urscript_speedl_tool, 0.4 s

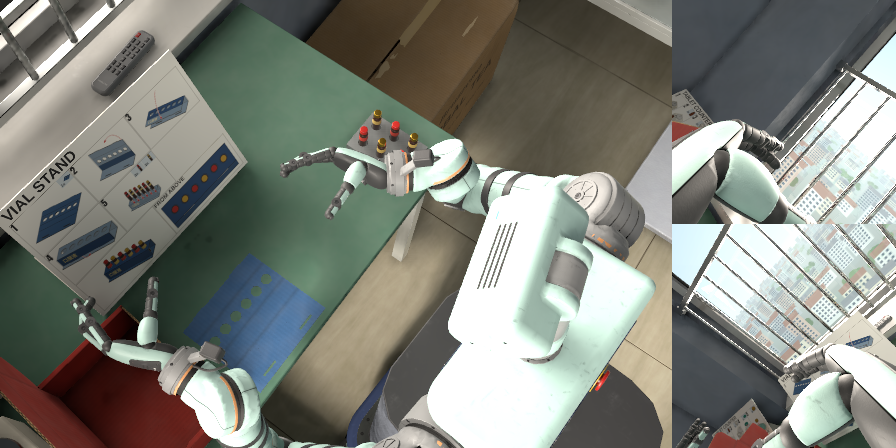R -29 929 427, -77 -6 -63, -63 15 76, 81, tips 13 -10 103, 18 89 104, 3 90 105. L -278 922 272, -33 -5 94, 94 10 34, 78, tips 13 10 103, 16 -89 104, 3 -73 104. Base. Camera 1367, 1 93 37, 100 -1 0

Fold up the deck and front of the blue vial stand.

speedl(in_tool([0.000, 0.000, 0.000, 0.00, 0.00, 0.00]), a=5) # right
rq_move(0) # right
set_thumb([0.000, 0.000, 0.000]) # right
set_index([0.000, 0.000, 0.000]) # right
set_middle([0.000, 0.000, 0.000]) # right
speedl(in_tool([0.000, 0.000, 0.000, 0.00, 0.00, 0.00]), a=5) # left
rq_move(62) # left
set_thumb([0.000, 0.000, 0.000]) # left
set_index([-0.004, 0.000, 0.000]) # left
set_middle([0.005, 0.033, -0.076]) # left
set_base([0.000, 0.000, 0.000])
